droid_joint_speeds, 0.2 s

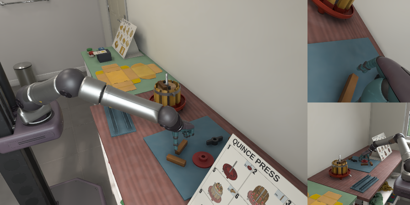R joints 54 65 30 54 12 52 -85, 629 -345 59, 6 -4 -100, 83 56 3, 88, tips 15 -4 125, 24 97 127, 6 101 125, -10 40 65, -21 39 59. Torso joints 656. Base. Camera 258 -1008 736, 30 79 -53, 92 -38 -5

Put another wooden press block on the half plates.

[0.00, 0.14, 0.00, -0.03, -0.01, -0.08, -0.07, 0.19, 0.001, 0.054, 0.006, -0.001, -0.024, 0.003, 0.000, -0.027, 0.000, 0.004, 0.000, -0.017, 0.002, 0.000, -0.015, 0.000, 0.000, 0.000, 0.00]
